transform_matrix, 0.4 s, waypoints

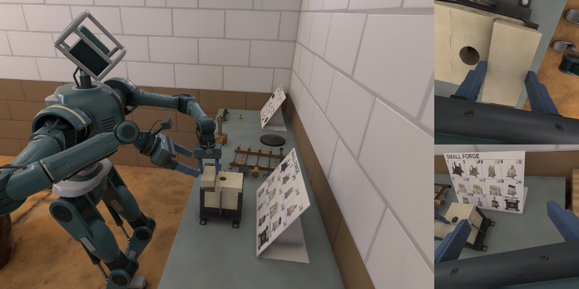R 486 -274 415, 79 30 -54, 36 -93 0, 110. L 500 29 202, 7 0 -100, -100 1 -7, 56. Base. Camera 631 -977 826, -9 89 -44, 99 11 2
right matrix: 0.503 0.357 0.787 0.486 0.192 -0.934 0.301 -0.274 0.843 -0.001 -0.538 0.415; gripper: 0.110
left matrix: -0.010 -0.998 0.067 0.500 -1.000 0.010 0.004 0.029 -0.004 -0.067 -0.998 0.202; gripper: 0.056
base: 0.000 0.000 0.000

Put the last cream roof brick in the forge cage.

right matrix: 0.503 0.357 0.787 0.486 0.192 -0.934 0.301 -0.273 0.843 0.000 -0.538 0.415
left matrix: -0.010 -0.998 0.066 0.501 -1.000 0.010 0.003 0.029 -0.004 -0.066 -0.998 0.198; gripper: 0.046
